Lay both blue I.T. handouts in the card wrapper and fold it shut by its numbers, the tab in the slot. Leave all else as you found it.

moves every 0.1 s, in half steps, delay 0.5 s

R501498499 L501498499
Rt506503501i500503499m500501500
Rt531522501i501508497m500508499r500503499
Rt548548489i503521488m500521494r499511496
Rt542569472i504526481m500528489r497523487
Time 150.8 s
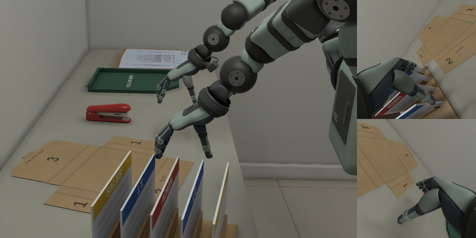C523 R505609547501600499401501511081t513490603i518589604m503590605r489590602e583519566 L509605459501600499599499488081t513510603i518411604m503411605r489410602e562515409

Rt509574461i504522481m500525486r496526483
Rt488552469i502512488m500518487 L503500500
Rm501510491
Rt489509495r499504496
Rt495504499i500503496
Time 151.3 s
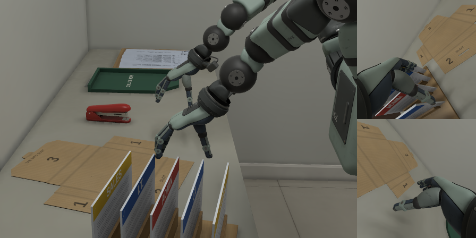C523 R505609547501600499401501511077t543510604i519598600m503599604r489594601e583519566 L509605459501600499599499488081t513510603i518411604m503411605r489410602e562515409

R490506482500494500500t495503500m500501499
R473518453500482500500r500501498
R458532429501472501500t498501499
R446538412501468501500t499501499
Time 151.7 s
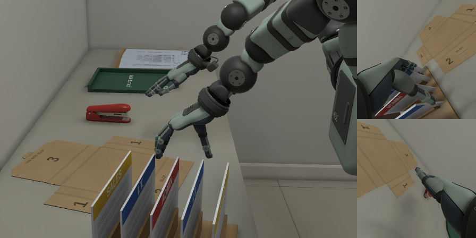C523 R505609547501600499401501511027t554582565i522617586m503627588r485620584e583519566 L509605459501600499599499488081t513510603i518411604m503411605r489410602e562515409

R442542405500466500500r500501499
R444546404500464500500r500502498
R452560418500468503500r500501498
R462578436500476503500r500502498
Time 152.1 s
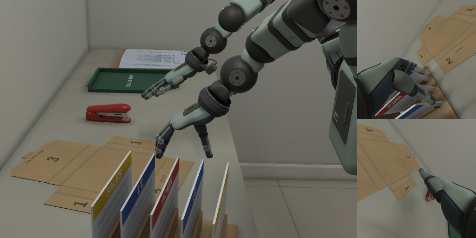C523 R503610544501600499400501508025t548586564i522618585m504629586r485622582e579520564 L509605460501600499599499488081t513510603i518411604m503411605r489410602e562515409

R477582460499486501500r500500499
R493570484499494501500r500499500
R500546500r500499501
hold
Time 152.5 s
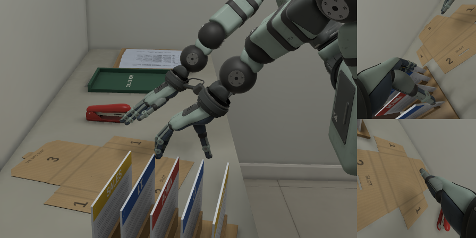C523 R491619526501600500401501484024t547587563i522618585m504629586r485621583e563527554 L508605459501600499599499488081t513510603i518411604m503411605r489410602e562515409

R504502501500500500500
R503498500
hold
R501510501497500500500
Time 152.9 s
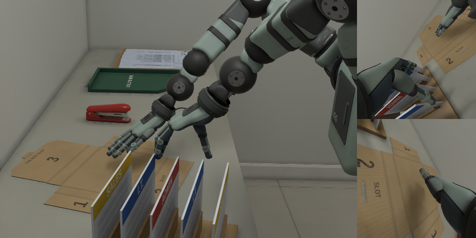C523 R484635514500600500405500468024t547587563i522618585m504629586r485622581e552540548 L508605459501600499599499488081t513510603i518411604m503411605r489410602e562515409

R504526504492502497500
R503532506490502496500
R501526504493502499500
R503516503496500499500
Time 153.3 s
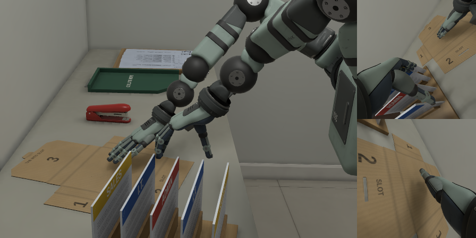C523 R484639514500600500405500468024t547587563i522618585m504629586r485622582e551541548 L509605459501600499599499488081t513510603i518411604m503411605r489410602e562515409

hold
hold
hold
hold
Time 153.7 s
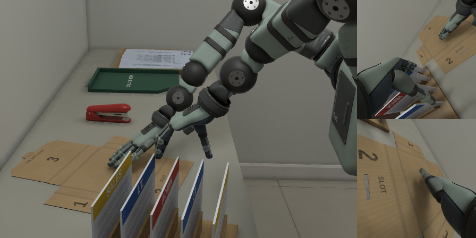C523 R484644514502600495405500469024t547587563i522618585m504629586r485622582e550545550 L509605459501600499599499488081t513510603i518411604m503411605r489410602e562515409

hold
Rm499499501
R503498497
hold
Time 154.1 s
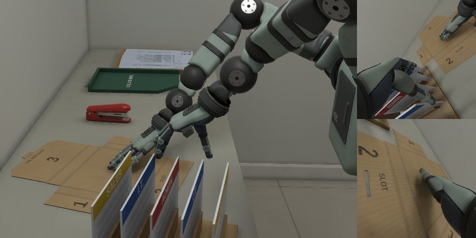C523 R485646515502600494405500469024t547587563i522618585m504630585r485622582e549547551 L509605459501600499599499488081t513510603i518411604m503411605r489410602e562515409

Rm500498501
Rm500499500
Rm500498501
Rm501500500
R503502500m501501499
R503506500
Rm500500501
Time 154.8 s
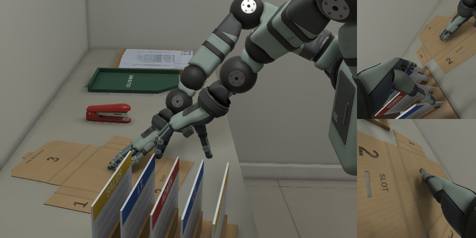C523 R485646514502600494405500469024t546587563i522618584m503630585r485622582e549547551 L509605459501600499599499488081t513510603i518411604m503411605r489410602e562515409

R501504501500500500500i501502497m500499501
Rm500498503
Ri501502497m500497504
Ri500502496
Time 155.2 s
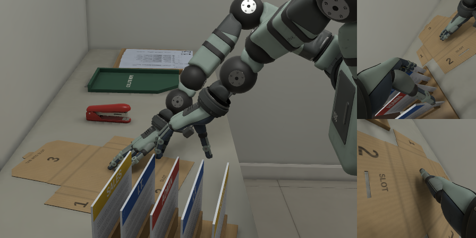C523 R485646514502600494405500469024t546587563i522618584m504630583r485622582e549547551 L509605459501600499599499488081t513510603i518411604m503411605r489410602e562515409

R503506503i500502496m500496505
R503510506i500503495
R508510514i500502495
R513508527i500502495
R520506542i500500498
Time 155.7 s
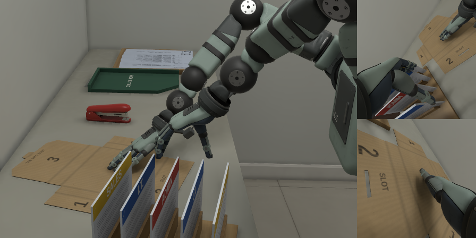C523 R485647514501600493405499469025t546587563i522619584m504631583r485622582e549547551 L509605459501600499599499488081t513510603i518411604m503411605r489410602e562515409

R528506554i500499501m498494506r500498502e517500542
R540506554i500500501m497494507
R549506550i500500502m497493508r499498503
R557506542501500496500i500500501m497493508
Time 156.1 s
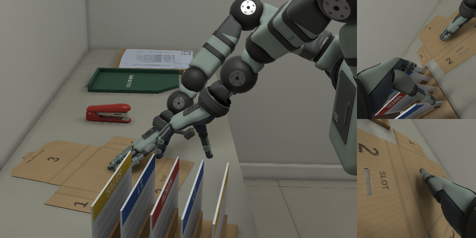C523 R485647515500600493405498469026t546587563i522621581m505631583r486623581e549548552 L509605459501600499599499488081t513510603i518411604m503411605r489410602e562515409

R559506537501498496500m497492509r500497503
R558506535501496496500m497491509r500496504
R558508538503494494500m498491509
R558508538501492493500m498491509r501498502
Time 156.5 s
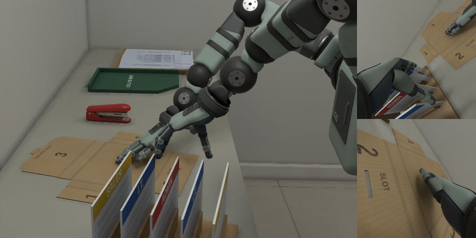C523 R490647524500600493405498469026t546587563i522620580m505631583r486622581e553546560 L509605459501600499599499488081t513510603i518411604m503411605r489410602e562515409

R559508540501490493500
R558510541501490493500r501499501
R555510544501490493500
R554508548503490494500m499490510
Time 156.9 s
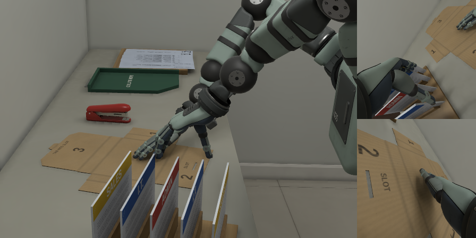C523 R499647531500600493405497467026t546587563i522620581m504631584r485622582e560544569 L509605459501600499599499488081t513510603i518411604m503411605r489410602e562515409

R554508548503488494500
R551508548501488493500
R551508548501488493500m499490511
R541508541501490493500m499489511r501499501
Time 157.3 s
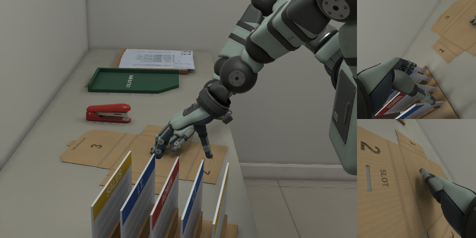C523 R510647539500600493408497461025t546587563i522620581m503630584r485621582e568542577 L509605459501600499599499488081t513510603i518411604m503411605r489410602e562515409

R531508528501494493500
R520510517
Rm499488511r501499502
R508508506503500494500m499488512
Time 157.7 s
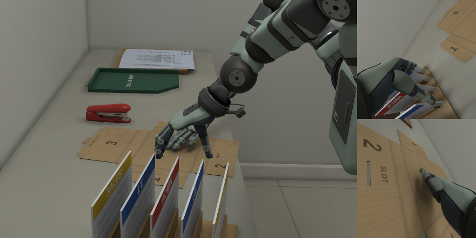C523 R521647549500600493412497453025t546587563i522620581m503630584r485621582e577542585 L509605459501600499599499488081t513510603i518411604m503411605r489410602e562515409

Rr500499502
hold
Rm499488512r500497503
R507504501m499487512r500496504 L501494499
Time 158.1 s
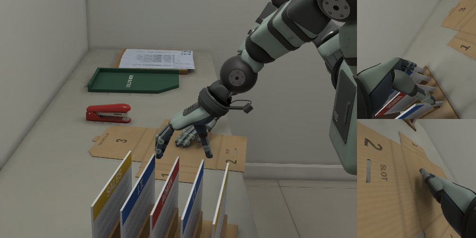C523 R527647555501600493415497448025t546587563i522620581m503630584r485621582e583542589 L509605459501600499599499488081t513510603i518411604m503411605r489410602e562515409

R507492501r500497503e493486496 L501482499e500486500
R508478503r499500500e492472497 L501468499e497470500
R506464503503500494500m499490509r499502497e493458496 L501456499e497458500
R503450500m499496504e497450494 L501448499e503456500
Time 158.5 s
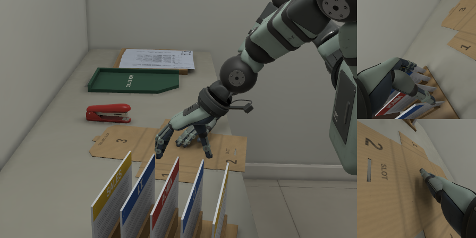C523 R527647555500600493415496448025t546587563i522620581m504630585r486622582e584542589 L509605459501600499599499488081t513510603i518411604m503411605r489410602e562515409

R501446499m500506495r500502498e500450494 L501448499e503456500
R501454499m501510490e497456497 L503456497e499460501
R501458499m501509491e496460499 L501460499e496462501
R501460499m501506494e496462499 L501460499e496462501
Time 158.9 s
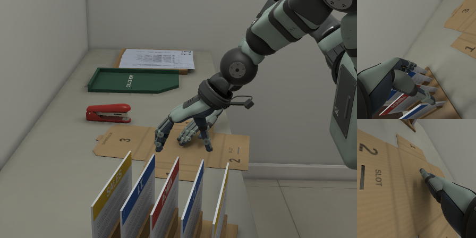C523 R528643556502600493415499448020t546587563i522620581m503620594r485620584e584539589 L509600459501600499599499488081t513510603i518411604m503411605r489410602e562512409

R501458499e497462500 L501460499e497460500
R501456499e497460500 L503458497e499460501
R501458499r500500499e497462500 L503460497e497460503
R501458499e497460500 L503458497e497460500
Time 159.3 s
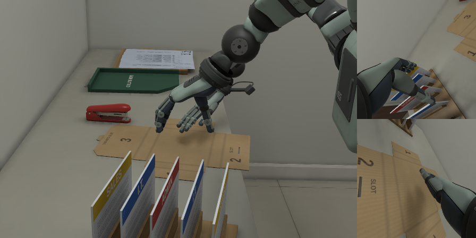C523 R528634556503600494415500448022t546587563i522620581m503623591r485622582e584528588 L509591459501600499599499488081t513510603i518411604m503411605r489410602e563502409

R501458499r500500499e496460499 L501460499e496460501
R501460499r500500501e496460499 L501460499e496460501
R503466497r500500501e493468501 L501466499e492464503
R501478499e492478503 L503478497e490472504
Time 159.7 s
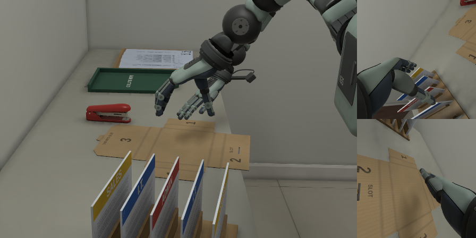C523 R528624556504600494415500448025t546587563i522620581m504629585r485622582e584519588 L509581459501600499599499488081t513510603i518411604m503411605r489410602e563493409

R501492499r500500499 Le494488503
Rr500501498
hold
Rr500501499 L501496499
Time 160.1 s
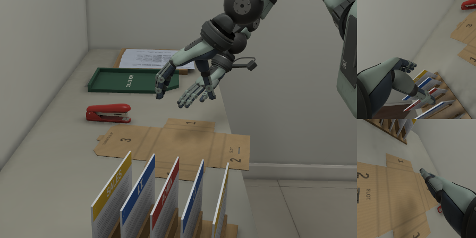C523 R528615556504600494415500448025t546587563i522620581m504629585r485622581e584510588 L508572460501600499599499488081t513510603i518411604m503411605r489410602e563484409

Rr500502498
Rr500501498
Rr500502498 Lr500503501
Li501500500m501500500r500520500
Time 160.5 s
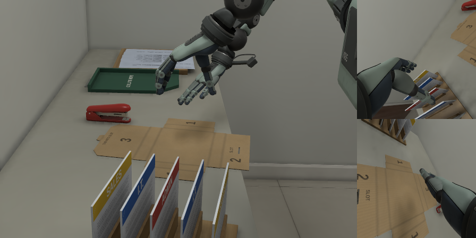C523 R528614556504600494415500448025t546587563i522620581m504629585r485621583e583508589 L509571459501600499599499488081t513510603i518411604m503411605r489410602e562481409

Rr500501498 Li502500500r501549484
Rr500501498 Lm502500500r502550462
Lr502532458
Rr500501499
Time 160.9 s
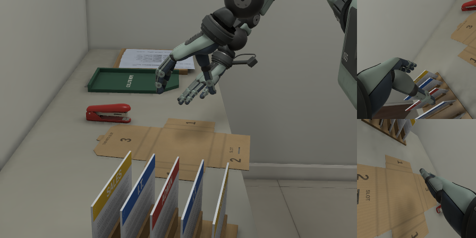C523 R528614556504600494415500448025t546587563i522620581m504629585r485621583e583508589 L509570460501600499599499488081t513510603i518411604m503411605r489410602e562481409

Rr500502498
Lr500500495
Rr500502498 L503502489t500498501i500505501m500502500r500499496
Rr500501498 L506508463500502500500t500494501i500509501m500506500
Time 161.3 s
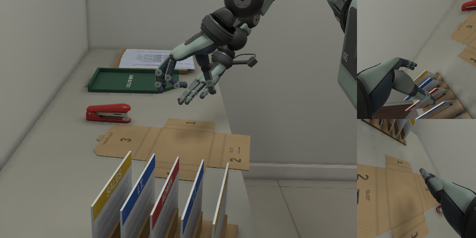C523 R528614556504600494415500448025t546587563i522620581m504629585r485621583e583508589 L508570460501600499599499488081t513510603i519411604m505411605r490458586e562481409

L509512435501506501500t500491501i500511501m500509500
L510516411501508501500t500490501i500510500m500510500
Rr500501499 L511522398501506501500t500490500i500510500m500511500
L513526397501506501500t500489500i500510500m500511500
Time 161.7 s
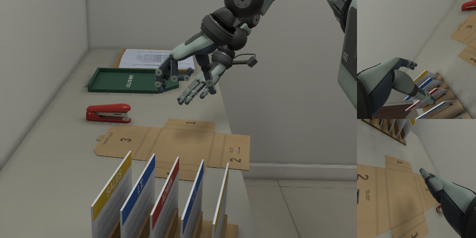C523 R528614556504600494415500448025t546587563i522620581m504629585r485622582e583508589 L509570459501600499599499488081t513511603i520411604m506411605r491467558e562481409

L511536407500506500500t500489500i500511500m500511500e528564395
Rr500502498 L510554425500506500500t500489500i500504500m500511500
L506568446t500491500i500504500m500505500
L503564472499502501500t500497500i500503500m500505500
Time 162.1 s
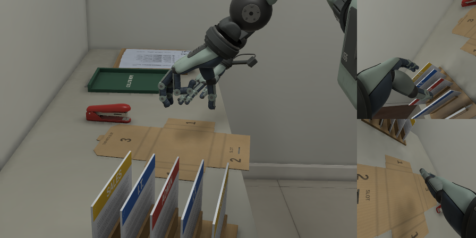C523 R528614556504600494415500448025t546587563i522620581m504629585r485621583e583507589 L510574445500600500599500484065t513500605i520425606m505421605r491466556e565484396

L501548493t500497500
L504524501t500495499i500503499m500504499
Lt500501500i500501500m500501500
L503498500t499500500
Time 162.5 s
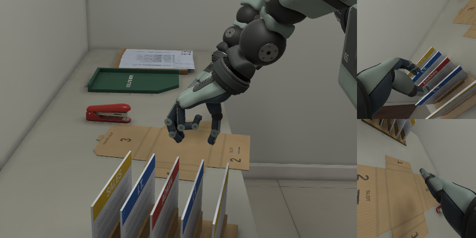C523 R528613556504600494415500448025t546587563i522620581m504629585r485622582e583508589 L512581428500600501598500480042t513489605i520435606m505433605r491466556e571497374

Lt500501500
L501506499
L503524500
L506544500
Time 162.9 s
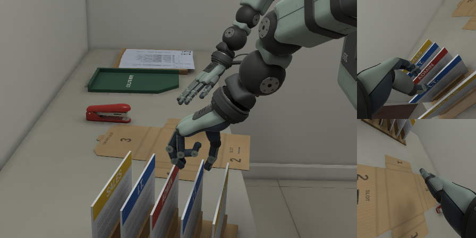C523 R528614556504600494415500448025t546587563i522620581m504629585r485622581e583508589 L512592424499600500598501479031t513482604i519439605m505439605r491466556e568504371

L504558499
L501558499
L501546499500500500500
L503532500
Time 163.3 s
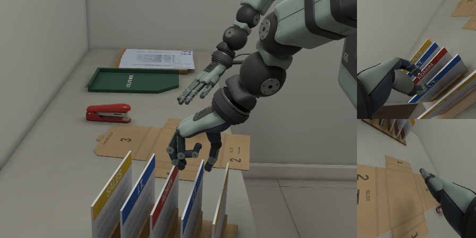C523 R528613556504600494415500448025t546587563i522620581m504629585r485622581e583508589 L512593424499600500598501479032t513483604i520438606m505438605r491466556e568504371

L503514500
R503498500
hold
hold
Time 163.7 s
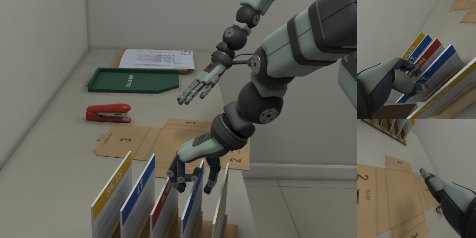C523 R528613556504600494415500448025t546587563i522620581m504629585r485622581e583508589 L513605424500600500598500479032t513483604i520438606m505438605r491466556e562510371

hold
hold
hold
L503498500
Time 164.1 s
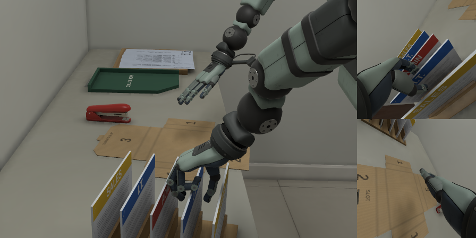C523 R528613556504600494415500448025t546587563i522620581m504629585r485622581e583507589 L513608424500600500598500479032t513483604i520438606m505438605r491466556e560513371

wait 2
Li500501500m500501500
Lt500496500i500505500m500504500
Lt500495500i500506500m500505500
Li500506500m500505500
Lt500496500i500506500m500505500
Lt500496500i500506500m500505500
Lt500496500i500506500m500505500
Lt500496500i500506500m500505500
Lt500496500i500506500m500505500
